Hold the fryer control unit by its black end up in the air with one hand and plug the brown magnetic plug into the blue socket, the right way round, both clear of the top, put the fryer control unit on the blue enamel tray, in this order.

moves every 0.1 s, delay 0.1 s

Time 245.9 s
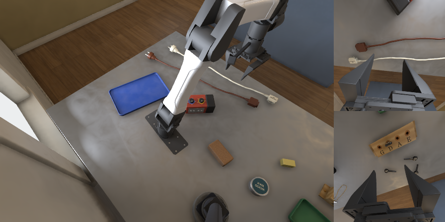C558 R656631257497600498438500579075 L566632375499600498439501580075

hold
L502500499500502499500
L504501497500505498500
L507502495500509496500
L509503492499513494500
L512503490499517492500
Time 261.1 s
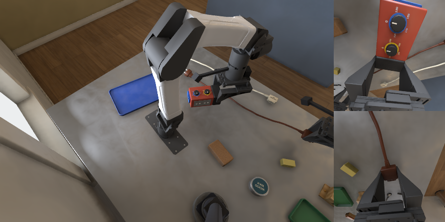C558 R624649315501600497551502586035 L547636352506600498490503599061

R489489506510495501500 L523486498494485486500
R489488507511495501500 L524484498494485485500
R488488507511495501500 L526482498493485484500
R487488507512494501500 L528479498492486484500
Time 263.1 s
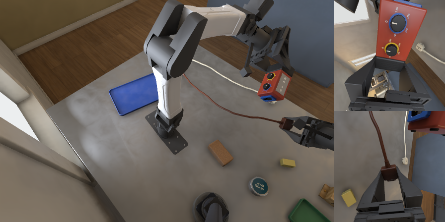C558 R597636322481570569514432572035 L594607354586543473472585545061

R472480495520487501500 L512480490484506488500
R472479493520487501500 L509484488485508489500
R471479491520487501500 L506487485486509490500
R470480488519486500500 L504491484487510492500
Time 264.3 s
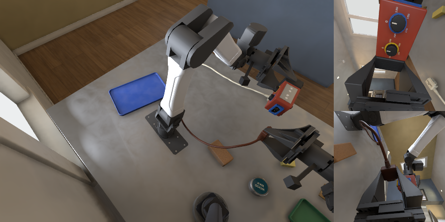C558 R568621307441514579495401514035 L599611338580507441497600508061

R481491478512487500500 L485514472493511501500
R490493487509490500500 L487511477494509501500
R498495496506494500500 L489506483496507501500
R502498500
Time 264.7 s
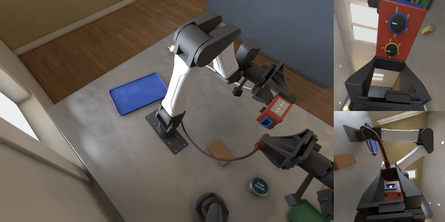C558 R564617301431503572493400497035 L595618330574503433498600501061

R503498502
R503497503
hold
hold
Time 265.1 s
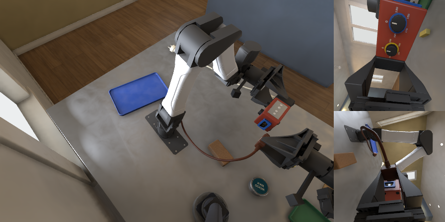C558 R564618302430503571493400497035 L594619329573503432497600501061

hold
R499499505
R497500509502499502500
R499502515502499503500
R499504517502499504500
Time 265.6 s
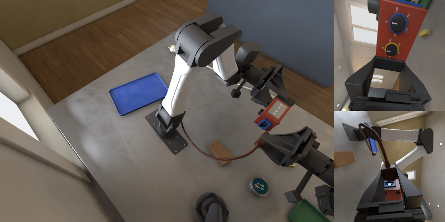C558 R564618304430501572494400496035 L594619329573503432497600501061

R500504518503499504500
R500503516503499503500
R502501512502500502500
R504500508 L498496497
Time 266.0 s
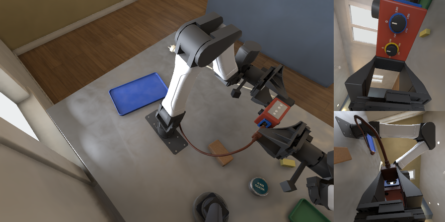C558 R565621310430497572498400494035 L594619329573503432497600501061

R505500505
R503500504500499501500
R503499503
hold
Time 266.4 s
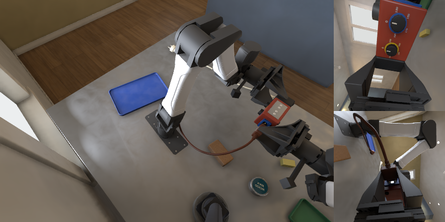C558 R566621311430497572499400494035 L594619328573503432497600501061

hold
hold
R499497500501502501500
R498496500501504501500
R499496499501506501500
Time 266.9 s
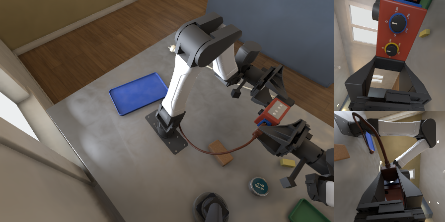C558 R566621312432496573499400494035 L594619328573503432497600501061

R498495499501506501500
R499495502502505501500
R502496504502503501500
R504497504
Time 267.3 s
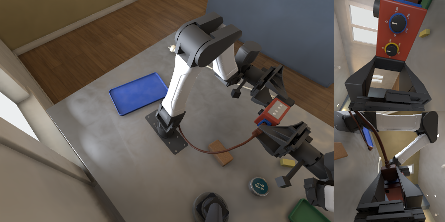C558 R567621313437496578500400495035 L594619328573503432497600501061

R504499503
R503501502500500500500
R503502500 L498496497498502500500
R502498502501501500500
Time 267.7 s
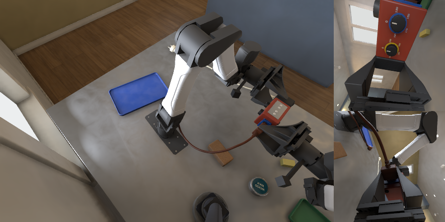C558 R567621313437496578500400494035 L594619328573503432497600501061

R502492503502501500500
R501491504 L497496497
hold
R503495503501502500500 L497496496498503501500
R504499502500502501500 L496496495
R506499505501503501500 L495496494498505501500
R510498510501505501500 L493497492498506502500
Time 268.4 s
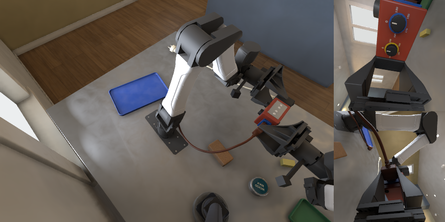C558 R567621313438496578500400495035 L594619328573502432498600500061

R515498514501507501500 L490497489498509502500
R519497517501509501500 L487496486497511501500
R520496518501510501500 L486494486
hold
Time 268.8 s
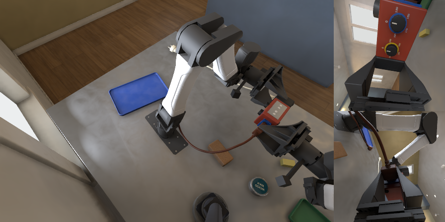C558 R568622314438496578500400494035 L594619328573502431497600500061

hold
R508496509501507500500 L491496490498508502500
R500496503502504500500 L496496494499504501500
R497495501 L498494495499503500500
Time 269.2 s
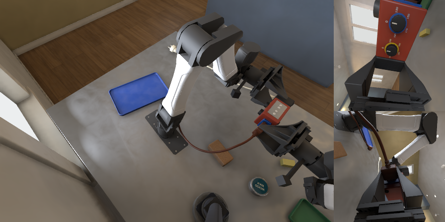C558 R567622314437496578500400495035 L594619329573502432496600500061

R498495501502504500500 L498492496
R498495502 L498493495499503500500
R499494503
R501494504502502499500 L497493495499503500500
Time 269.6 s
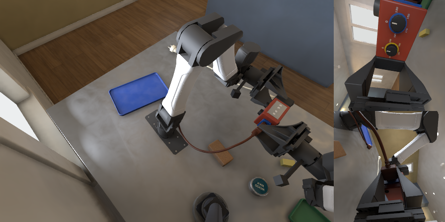C558 R567622314439496579500400495035 L594620329573503432497600500061

R504493506503503499500 L496493494499504500500
R508495508502504500500 L495493492499505500500
R511496510501506500500 L492493491498507500500
R515496513501508500500 L489493488498509500500
R519496516501509501500 L486493486497511501500
R519495516501510501500 L485494485497511502500
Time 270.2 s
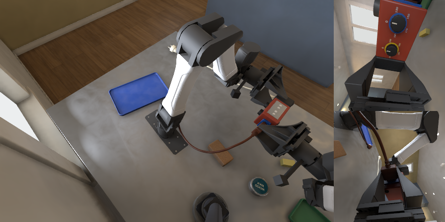C558 R568622314440496580500400494035 L594619329573502432497600500061

R519496516
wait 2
R508495509502506500500 L490494490498507501500
R499494504502503500500 L495494495499504501500
R496494502502502500500 L498493496499502501500
R498494503502502500500 L499493496499501500500
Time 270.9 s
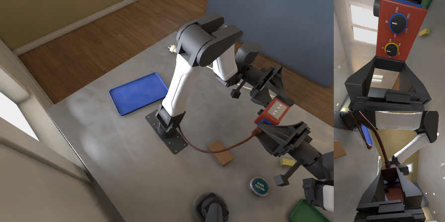C558 R567622314439496579500400494035 L594619329573502432497600500061

R499494504
R502493506503503500500 L498491495499502499500
R507494509502505500500 L497492493499504500500
R512495512502507500500 L495492491498505500500
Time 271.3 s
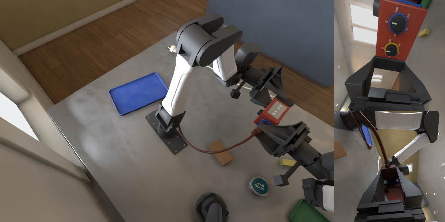C558 R567622314439496579500400495035 L594620329573503432497600500061

R515495515501508500500 L491492488498507501500
R519495518501510501500 L489493485497509501500
L488493485497510501500
R519495518
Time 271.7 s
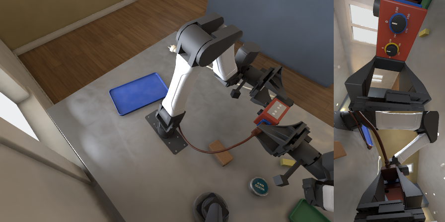C558 R567622314440496580500400495035 L594619328573502432497600500061

hold
hold
R508495510502507500500 L494495490498506502500
R499495503502503500500 L499494495499502501500
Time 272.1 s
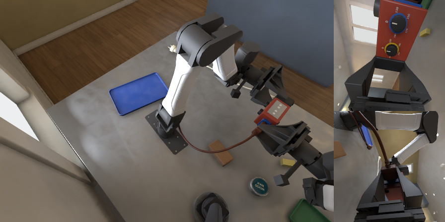C558 R568622314439496579500400494035 L594619329573502432498600500061

R497495501502502500500 L501493496499501500500
R498495501502501500500 L501491497499500499500
R497495501 L501491497
hold
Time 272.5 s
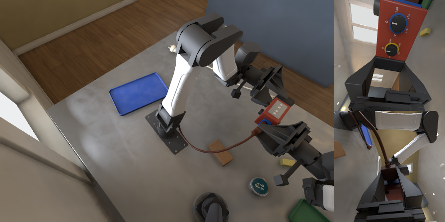C558 R567622314439495579500400494035 L594619329574502433497600500061

hold
hold
R497495497 L499489498500502499500
R494495493 L499486500500503499500
R490496489500501500500 L500483502500502498500
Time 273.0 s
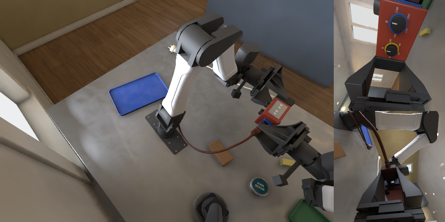C558 R566622313439495579500400494035 L594619329574503433496600500061

R489497489499502500500 L501480504500501497500
R497498499495504499500 L502479506500500497500
R508500511490506499500 L502478508
R515503518486507499500 L503476512499499498500
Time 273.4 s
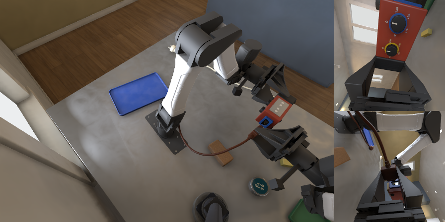C558 R564622311442501582499400500035 L595617330574502432497600500061

R517505519484507499500 L503474515498498498500
R520505518483508499500 L503472517498497498500
R522505517483509498500 L502471518499497498500
R522504517484509498500 L502471519499497498500
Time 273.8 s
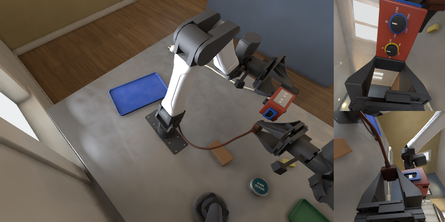C558 R570627318450522584500403525035 L596612336576501435497600497061

R522504515484509498500 L501470519499497498500
R523507512483509499500 L500470518499497498500
R525509510483509499500 L500470518499497498500
R526510509483509498500 L500470517499497498500
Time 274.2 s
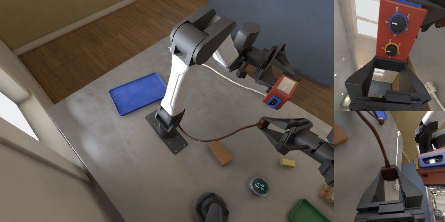C558 R579632322460544580502413549035 L597606343579499439498600496061

R528512508482509498500 L499469517499497499500
R528514504481510498500 L498469516499497499500
R529515501480510498500 L497470516499497499500
R529514499480510497500 L497474512499498498500
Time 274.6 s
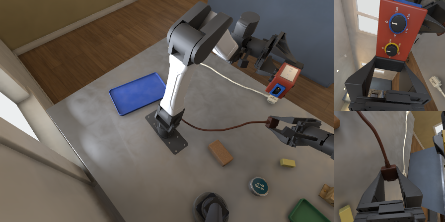C558 R589637324471564571507428569035 L597600350582499443498600495061

R529512499481509497500 L497478508
R529511497482509497500 L498481504
R529511495482509498500
R530511492481509498500
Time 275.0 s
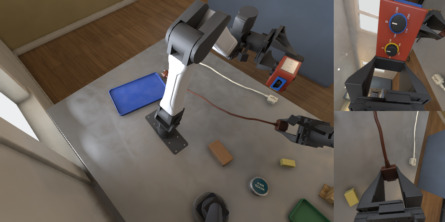C558 R599643322482582554514448584035 L596597352583498444498600494061

R531510491481509497500 L499486501500499499500
R530510489482509497500
R530510488482509497500
R530510485481508497500
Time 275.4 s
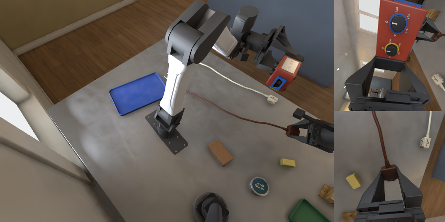C558 R610647317491594532523470593035 L596597352583498444498600493061

R531510484481508496500
R531510482481508496500
R530510482481507496500
R524513485485505497500
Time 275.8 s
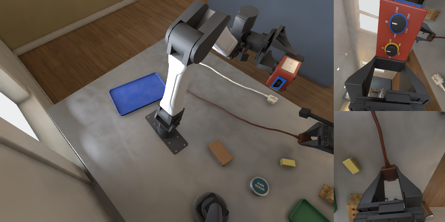C558 R621651310498600507531494595035 L596597352583498444498600493061

R516516489490504498500
R508520493
R505520498
R503517498499501500500
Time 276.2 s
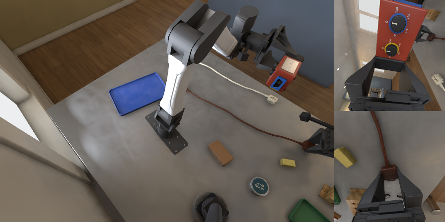C558 R626656307500600497535502593035 L596597352583498444498600493061

R502513497
R501510496
R501510496497501501517
R501510496
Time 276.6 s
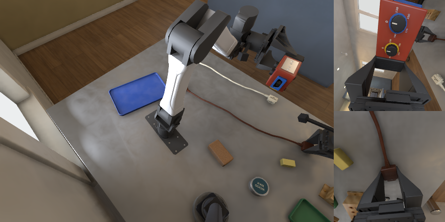C558 R627658307501600496535504594037 L596597352583498444498600493061

hold
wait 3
R500509495497500500500
R498505496495500496500
R497502498493499491500
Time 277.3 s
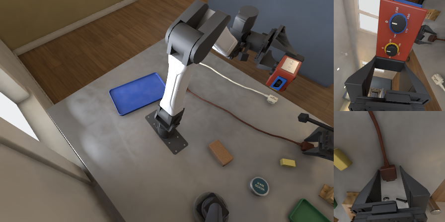C558 R627658307501600496534503594052 L596597352583498444498600493061

R498499497490499485500
R499498498490499483500
R499496500491500484500
R500496501493500486500
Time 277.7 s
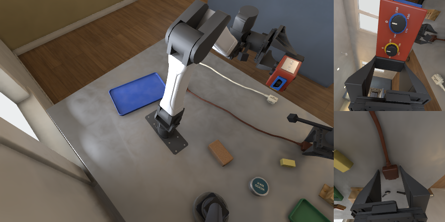C558 R626657307520597485535507594052 L596597352583498444498600493061

R500498501496500491500
hold
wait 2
R503503501500501500500
R506504502501502500500
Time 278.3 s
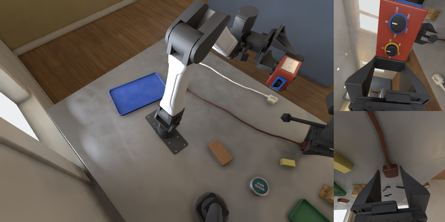C558 R626656307530594481535507593052 L596596352583498444498600493061

R505504503
R505504502
R504504501500501501500
hold
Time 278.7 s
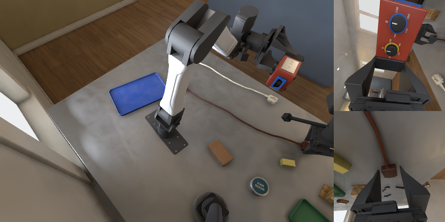C558 R627656307530594482536507593052 L596596352583498444498600493061

R503503502500501501460
R502503502500501500460
R501503501500500500460
R501503501500500501490
